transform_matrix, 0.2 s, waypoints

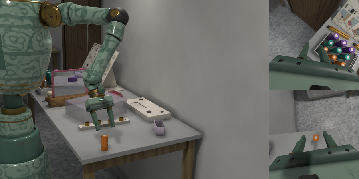R -179 -589 108, -33 -43 -84, -80 60 1, 60. L 544 293 203, 60 -17 -78, -25 -97 1, 34. Base. Camera -1317 -1070 634, 91 29 -28, 31 -95 3
right matrix: -0.503 -0.800 -0.328 -0.179 -0.676 0.600 -0.428 -0.589 0.539 0.006 -0.842 0.108; gripper: 0.060
left matrix: 0.755 -0.252 0.605 0.544 -0.189 -0.968 -0.168 0.293 0.628 0.013 -0.778 0.203; gripper: 0.034
base: 0.000 0.000 0.000

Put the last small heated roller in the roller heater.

right matrix: -0.502 -0.800 -0.328 -0.181 -0.675 0.600 -0.429 -0.590 0.540 0.006 -0.842 0.079
left matrix: 0.756 -0.252 0.605 0.544 -0.189 -0.968 -0.167 0.292 0.627 0.012 -0.779 0.203
